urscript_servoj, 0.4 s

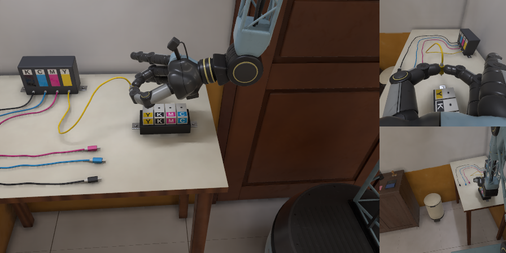R joints 11 49 1 126 -3 -66 90, 795 -125 134, 93 -13 -34, -14 -99 -1, 5, tips 0 -17 159, 30 107 171, 0 11 160, -30 102 174. Torso joints 530. Base. Camera 744 563 634, -10 -73 -67, -99 9 5
servoj([0.1938, 0.8615, 0.0108, 2.2031, -0.0450, -1.1508, 1.5756])
rq_move(246)
set_thumb([0.000, -0.017, 0.159])
set_index([0.030, 0.107, 0.171])
set_middle([0.000, 0.011, 0.160])
set_ring([-0.030, 0.102, 0.174])
set_torso([0.530])
set_base([0.000, 0.000, 0.0000])

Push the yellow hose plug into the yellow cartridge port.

servoj([0.2808, 1.0187, -0.0307, 2.2071, -0.2975, -1.5463, 1.5981])
rq_move(255)
set_thumb([0.000, 0.002, 0.145])
set_index([0.030, 0.108, 0.170])
set_middle([0.000, -0.017, 0.139])
set_ring([-0.030, 0.109, 0.169])
set_base([0.000, 0.000, -0.0001])
